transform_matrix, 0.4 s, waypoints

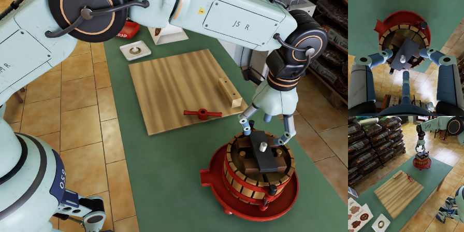R 629 -116 996, -1 -1 -100, 98 -20 -1, 67, tips 0 -41 147, 36 21 147, -36 21 147. Base. Camera 319 -445 1491, 16 65 -74, 96 -27 -3
matrix: 0.201 0.980 -0.011 0.629 0.980 -0.201 -0.010 -0.116 -0.012 -0.009 -1.000 0.996; gripper: 0.067; thumb: 0.000 -0.041 0.147; index: 0.036 0.021 0.147; middle: -0.036 0.021 0.147
base: 0.000 0.000 0.000

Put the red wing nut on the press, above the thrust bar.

matrix: 0.015 1.000 -0.001 0.603 1.000 -0.015 -0.002 0.041 -0.002 -0.001 -1.000 0.951; gripper: 0.066; index: 0.035 0.021 0.147; middle: -0.036 0.020 0.147
